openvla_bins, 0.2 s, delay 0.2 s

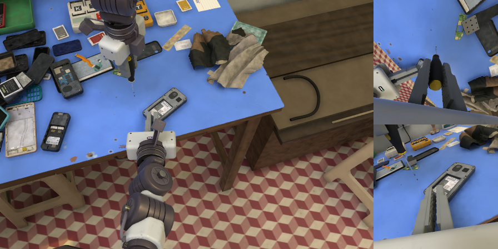R -87 -29 853, -5 -68 73, 100 -3 5, 6. L -138 -129 808, -3 49 87, 46 -77 45, 21. Camera 752, 2 -49 -87

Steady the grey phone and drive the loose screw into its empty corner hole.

128 128 128 128 128 128 20 128 128 129 130 88 58 0
